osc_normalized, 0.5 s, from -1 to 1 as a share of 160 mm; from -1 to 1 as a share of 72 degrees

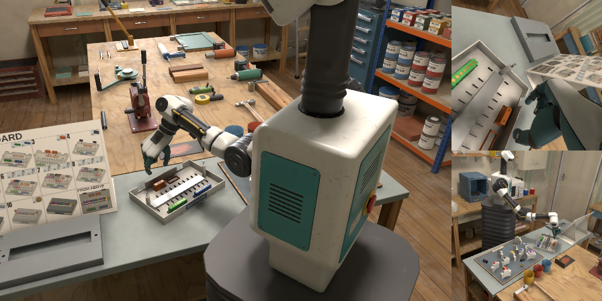R 611 -206 92, 21 -11 -97, 18 98 -8, 32, tips 15 14 125, 16 79 125, 6 43 74, -10 40 64, -21 39 59. Base. Camera -197 494 812, 50 -68 -53, -81 -59 -1

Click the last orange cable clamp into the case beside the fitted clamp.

[0.001, 0.008, 0.071, 0.000, 0.000, 0.000, 0.34, 0.000, 0.000, 0.000, 0.000, 0.000, 0.000, 0.000, 0.000, 0.000, 0.000, 0.000, 0.007, 0.000, 0.000, 0.000, 0.000, 0.000, 0.000]
